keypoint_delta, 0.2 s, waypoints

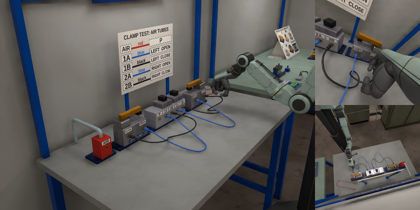R 337 592 1552, -11 99 -8, -55 0 83, 11, tips 22 35 129, 23 78 130, 8 53 89, -13 48 80. Base. Camera 689, -1 38 92, 100 2 0

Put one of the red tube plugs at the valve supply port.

R507503550502500507507500500t500500500i500500500m500500500r500500500 B500500500
